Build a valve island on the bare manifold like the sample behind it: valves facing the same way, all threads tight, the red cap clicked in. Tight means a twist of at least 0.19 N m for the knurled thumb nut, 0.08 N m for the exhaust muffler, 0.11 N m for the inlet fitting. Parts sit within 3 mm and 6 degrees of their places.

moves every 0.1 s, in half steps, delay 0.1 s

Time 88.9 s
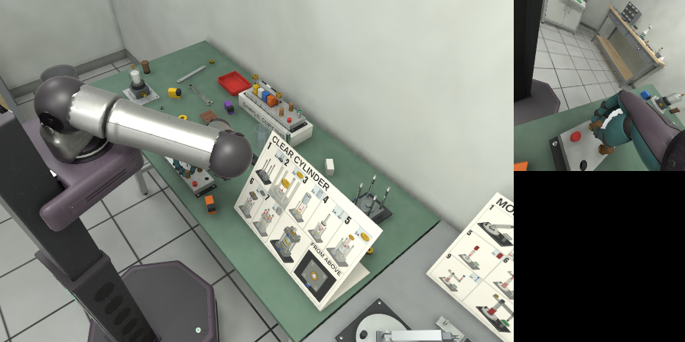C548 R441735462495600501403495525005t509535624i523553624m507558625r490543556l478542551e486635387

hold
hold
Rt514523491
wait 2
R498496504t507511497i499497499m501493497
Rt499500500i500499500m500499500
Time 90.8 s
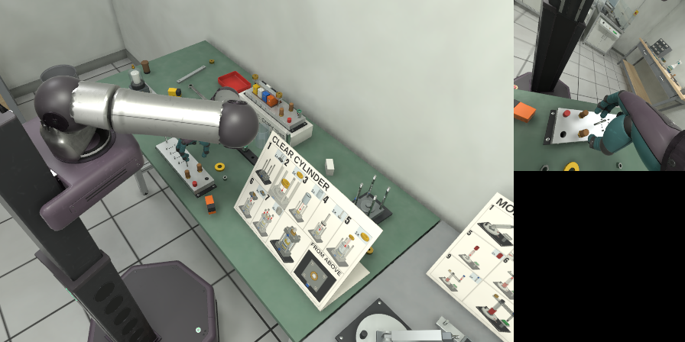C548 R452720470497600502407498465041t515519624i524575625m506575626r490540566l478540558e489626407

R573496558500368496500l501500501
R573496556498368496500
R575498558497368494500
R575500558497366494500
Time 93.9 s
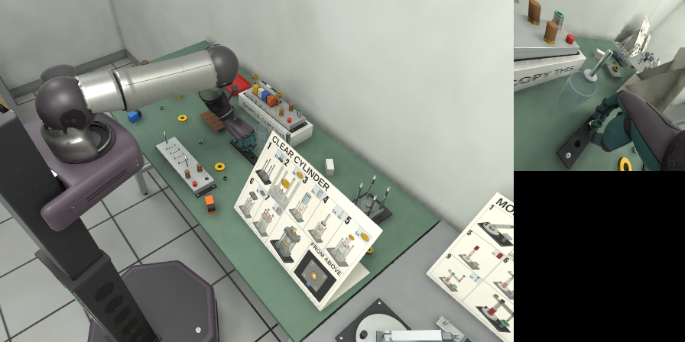C548 R489739498504600497585495448021t515527624i524562625m506563625r490540566l479539559e477625452

Ri500495500m500496500
Ri500495500m500495500
Ri500500499m500495500
Rt500502500i499498499m499500500
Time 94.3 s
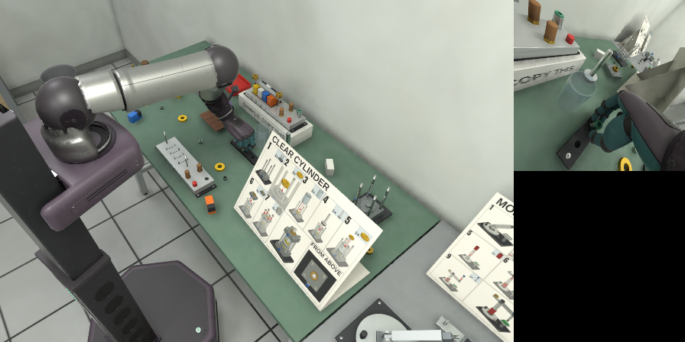C548 R489739498504600497585495448017t515525624i524556626m507558625r490540566l479539559e477625452

Rt500508499i499496499m500498498r500500499l500500499
Rt501515497i499493498m500495497r500500497l501500498
Rt501515496i499492497m500493497l501500497
R498498498t501513496r500500497
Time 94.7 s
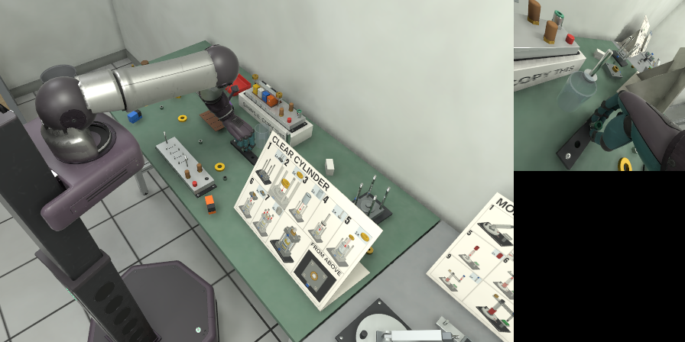C548 R489739498504600497585495448012t515530624i524555625m507557625r490540564l479539558e477625452

R498488498t501514496i498491497m499492497r500500497l501500497
R498476496500498500500t501511498i498492498m499493498r500500497
R493450491500488500500m499493497r500500497l500500498
R486430481500472502500t501511497r500500497l500500498
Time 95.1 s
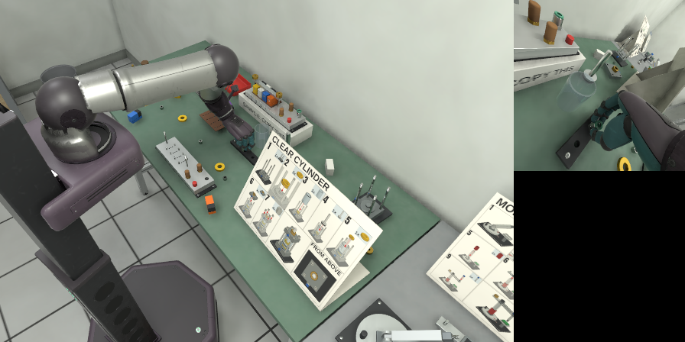C548 R489737498504600497586495449011t515529624i524554625m506556625r490540561l480539554e477623451

R474432467500446502500t501512496m500494497l500501498e523418455
R463446452500422502500e524416445
R449468437500400504500t502513496r500501498l500501499e522422439
R442484428500386504500t502515496i498493497m500494497l500501499e519428436
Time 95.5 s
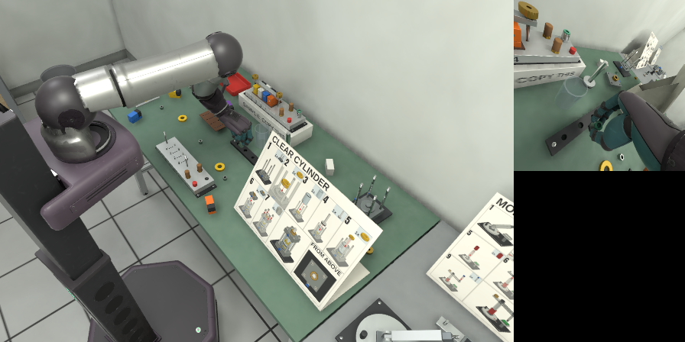C548 R486728495504600498595496469011t515529624i524553625m506556625r490540558l479540552e480613446

R435494423498378504500t502517495i497492496m499493496e520438427
R433498421500374504500t502518495i497491496m499492496r499502499l500501499e521450417
R431498419500374502500e520460411
R429498419502372502500m500493497e521468397
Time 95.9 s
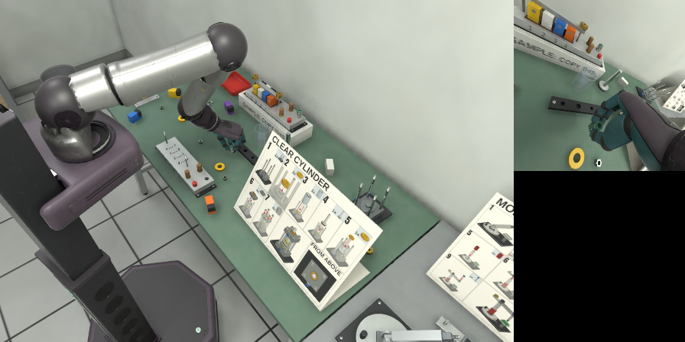C548 R478726484503600500595497530010t515529624i523554625m506556625r490541557l479541551e483603436

R429498419502372502500e520474385
R429500421502374502500e518484371
R433502423502378500500
R440508426504384500500
